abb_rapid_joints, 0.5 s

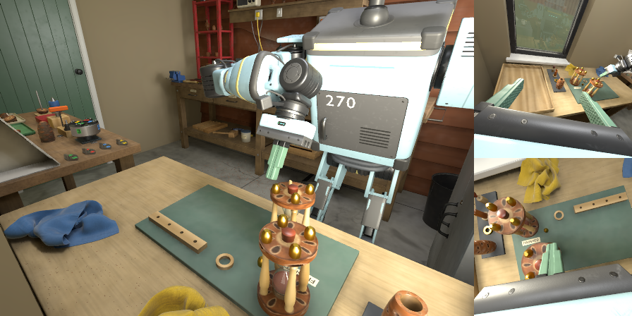R joints 106 21 -83 104 -121 93 83, 533 -49 977, 43 -3 -90, -5 -100 1, 0. L joints -31 42 89 132 -62 62 -26, 297 482 1145, 87 -37 -32, -38 -92 3, 110. Torso joints 438. Base. Camera 962 191 1230, -72 -57 -40, -62 79 -1
T_ROB_R: MoveAbsJ [106.1,21.0,-83.3,104.2,-121.1,93.4,83.3], vmax, fine, tool0;
T_ROB_R: g_MoveTo 0.0;
T_ROB_L: MoveAbsJ [-30.5,41.6,89.2,132.3,-62.0,61.6,-26.0], vmax, fine, tool0;
T_ROB_L: g_MoveTo 110.0;
Set_torso [437.6];
Set_base [0.0,0.0,0.0];

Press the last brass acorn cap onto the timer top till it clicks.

T_ROB_R: MoveAbsJ [105.0,36.0,-83.0,109.2,-117.7,79.9,58.8], vmax, fine, tool0;
T_ROB_R: g_MoveTo 36.0;
T_ROB_L: MoveAbsJ [-30.6,41.5,88.8,132.3,-62.2,61.5,-26.2], vmax, fine, tool0;
Set_torso [438.7];
Set_base [-0.2,-0.2,0.0];
